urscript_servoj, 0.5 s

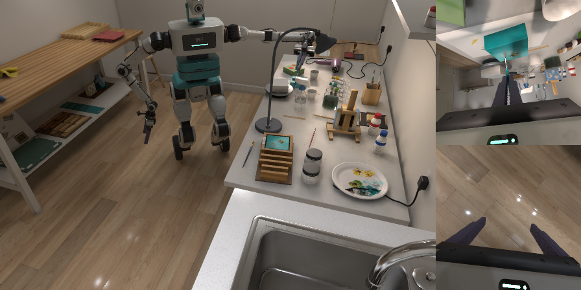R joints -27 53 -52 93 -4 -54 -20, 49 -427 344, 0 -34 -94, -100 0 0, 128. L joints 123 120 -108 79 -46 85 102, 331 575 866, 68 -57 -45, 64 76 0, 6. Torso joints 203. Base. Camera 1988 -335 1651, -78 18 -60, 24 97 -2
servoj([-0.4649, 0.9215, -0.9157, 1.6178, -0.0663, -0.9430, -0.3481]) # right
rq_move(0) # right
servoj([2.1518, 2.0926, -1.8772, 1.3816, -0.8100, 1.4799, 1.7866]) # left
rq_move(243) # left
set_torso([0.203])
set_base([0.000, 0.000, 0.0000])

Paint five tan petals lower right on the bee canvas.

servoj([2.1486, 2.0921, -1.8823, 1.3868, -0.8063, 1.4719, 1.7854]) # left
rq_move(255) # left
